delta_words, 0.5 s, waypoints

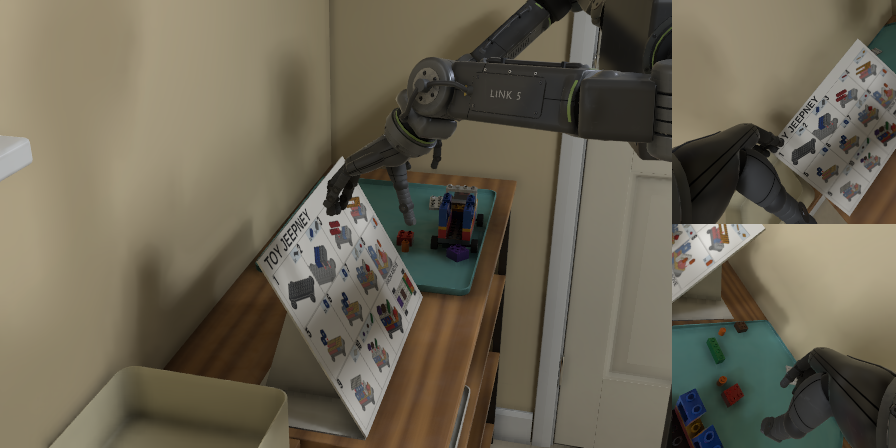R 162 625 1672, -2 100 0, -99 -2 -10, 27, tips 12 9 105, 12 62 105, 5 36 62, -8 34 55, -18 32 50. L 44 451 1037, 0 100 0, 88 0 -48, 81, tips 13 10 103, 18 -89 104, 3 -90 105, -11 -90 102, -24 -88 86. Base. Camera 1570, 0 41 91, 100 1 0

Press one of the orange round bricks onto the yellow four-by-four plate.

R left 72 near 109 cw 1 tipright 1 close 10t500509499i500496500m500500500r500500501l500500500 L right 0 B500500500
